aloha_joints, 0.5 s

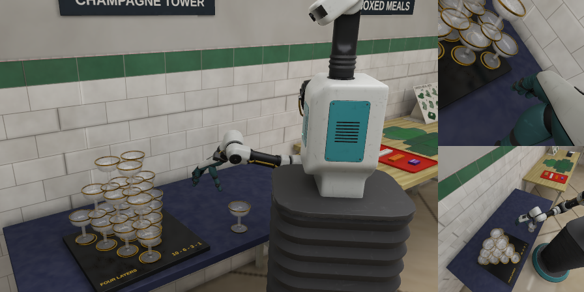R joints -12 27 122 6 -76 35, 384 -358 185, 0 0 -100, 93 -37 0, 96, tips 15 -11 123, 21 103 125, 4 105 125, -13 106 122, -28 103 103. Torso joints 440. Base. Camera 207 979 825, 9 -94 -33, -100 -10 0
[-0.203, 0.475, 2.121, 0.109, -1.322, 0.618, 1.00, 0.015, -0.011, 0.123, 0.021, 0.103, 0.125, 0.004, 0.105, 0.125, -0.013, 0.106, 0.122, -0.028, 0.103, 0.103, 0.440, 0.000, 0.000, 0.000]

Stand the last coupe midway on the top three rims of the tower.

[-0.198, 0.463, 2.123, 0.100, -1.330, 0.610, 1.00, 0.015, -0.012, 0.124, 0.021, 0.105, 0.125, 0.004, 0.105, 0.125, -0.012, 0.106, 0.122, -0.028, 0.104, 0.102, 0.440, 0.029, 0.064, -0.184]
